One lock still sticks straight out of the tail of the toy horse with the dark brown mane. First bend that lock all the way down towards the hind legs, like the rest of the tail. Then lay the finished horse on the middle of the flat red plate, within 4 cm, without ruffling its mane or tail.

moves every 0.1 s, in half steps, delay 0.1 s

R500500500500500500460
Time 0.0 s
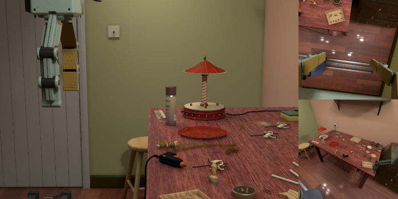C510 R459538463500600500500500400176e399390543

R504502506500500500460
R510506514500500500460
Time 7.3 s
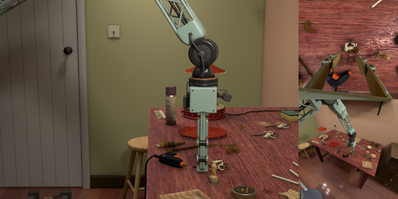C510 R543608581500600500488500401065e471432599

R500500500500500500460
R502500498500500500460
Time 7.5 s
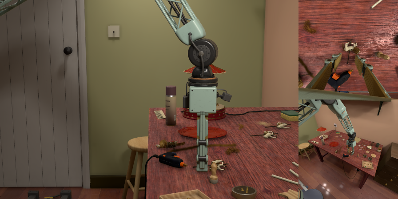C510 R543608581500600500488500401060e471431599

R500500500500500500460
R500500500500500500460
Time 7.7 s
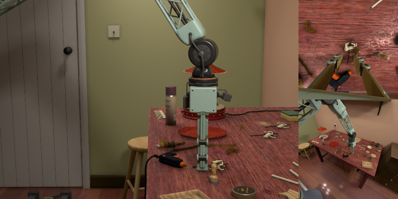C510 R543608581500600500489500401048e471431599

R500500500500500500467
hold
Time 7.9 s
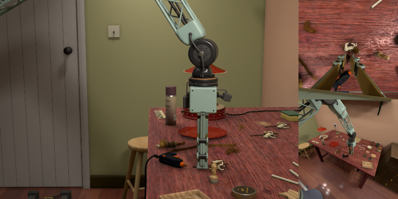C510 R543608581500600500488500401012e471431599

hold
hold
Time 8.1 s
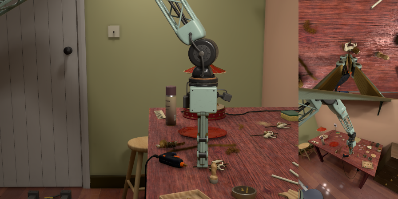C510 R543608581500600500488500401002e471431599

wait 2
R500490500
R500476502
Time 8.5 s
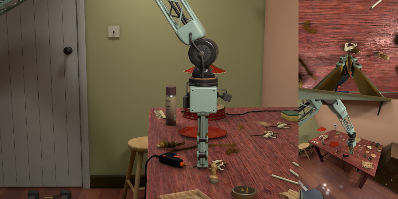C510 R543608581500600500488500401002e471431599

R500458506
R502448512
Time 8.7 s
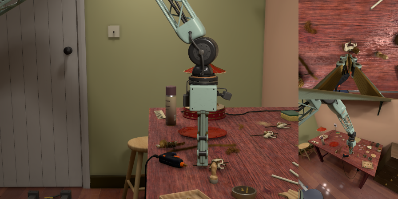C510 R543606581500600500488500401002e470430599

R502456514
R500470514
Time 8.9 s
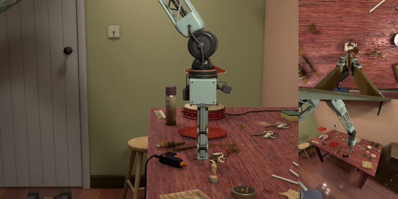C510 R543601582501600500488500401002e468426600

hold
R500498504
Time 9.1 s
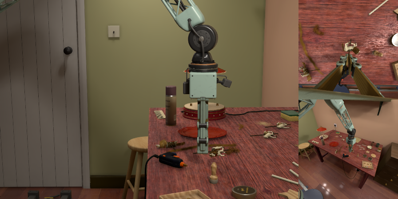C510 R543597584501600499488499401002e467424601

hold
R500500500
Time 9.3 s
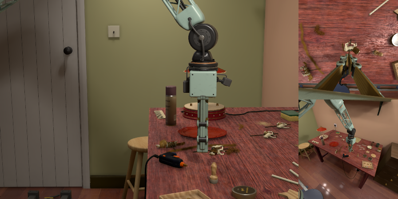C510 R543597584500600499488500401002e467423602

R500498502
R500500510
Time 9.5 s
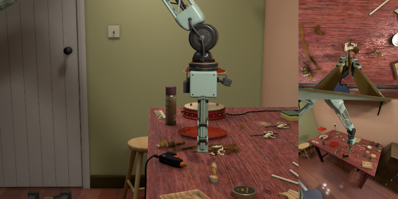C510 R543597584500600500488500401002e467424602

R500500524
R502498548
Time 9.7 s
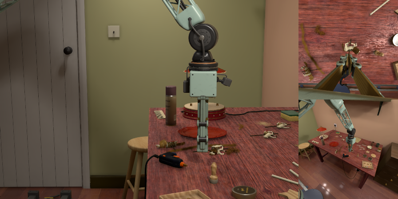C510 R543597585500600500488500401002e467423602

R503496572
R503496594
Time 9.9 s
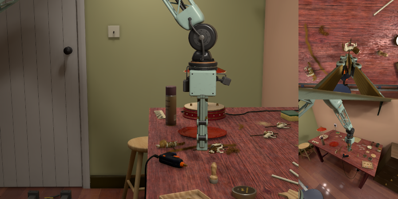C510 R544597591500600500488500401002e468423605

R503496606
R505494610502498502500
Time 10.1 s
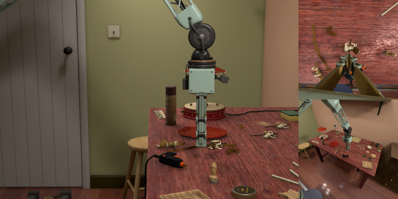C510 R544597602501600499488499401002e468422611

R505496610
R503498612
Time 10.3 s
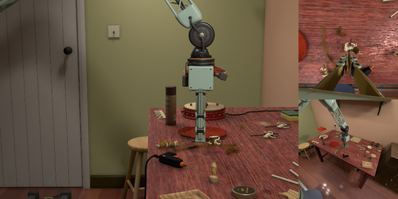C510 R544596613500600499489499401002e469421619

R503496612
R503494610
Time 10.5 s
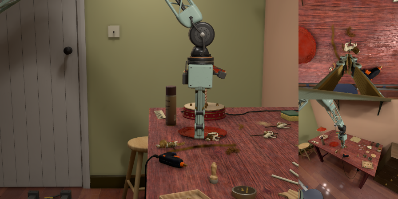C510 R545596625499600499489499401002e469421626

R505496610
R505498610
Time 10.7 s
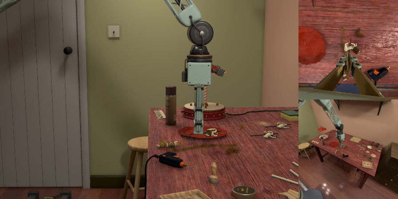C510 R545595636500600499489499401002e469421633

R503496610
R503496612
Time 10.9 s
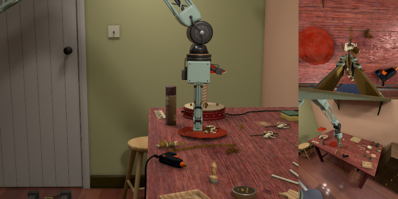C510 R546595645499600499489499401002e469421641

R503496612
R505498612
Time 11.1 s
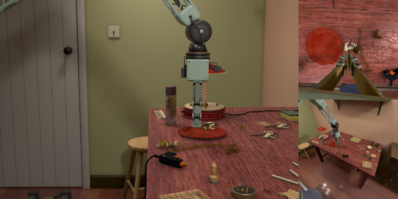C510 R546594659499600499489499401002e469422648

R505496610
R503496604
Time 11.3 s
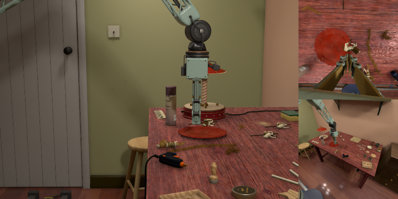C510 R546594668499600499489499401002e468423655

R503502594
R503520570
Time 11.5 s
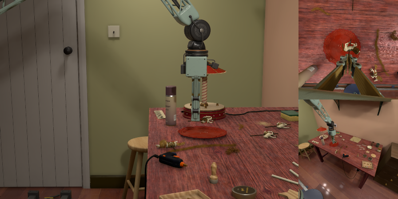C510 R547594682499600499489499401002e468424662

R500540546
R500554522
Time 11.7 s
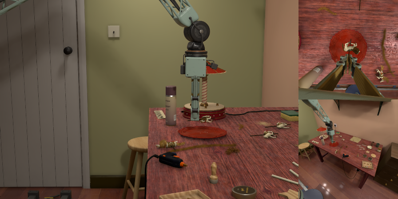C510 R547596689499600499489499401002e468426668

R500554506
R502544498
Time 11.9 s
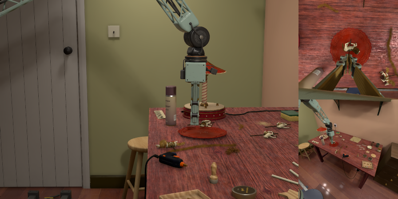C510 R547600690499600499489499401002e470430670

R500526498
R498514498
